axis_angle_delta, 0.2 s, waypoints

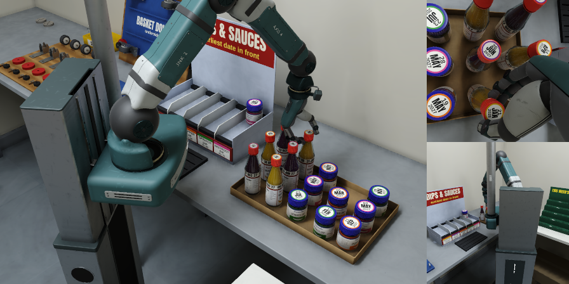R 480 291 166, 59 10 -80, -79 -14 -60, 32, tips 15 21 124, 24 67 125, 6 69 125. Base. Camera 390 -868 963, -14 80 -58, 99 15 -3

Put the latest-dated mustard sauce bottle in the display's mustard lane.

position: -1.5 -0.3 0.1; rotation: 0.55 -0.01 0.83 0.5; gripper: 1.2; thumb: 0.1 1.5 -0.3; index: -0.1 -0.7 -0.2; middle: 0.0 -0.7 -0.2
base: 0.0 0.0 0.0
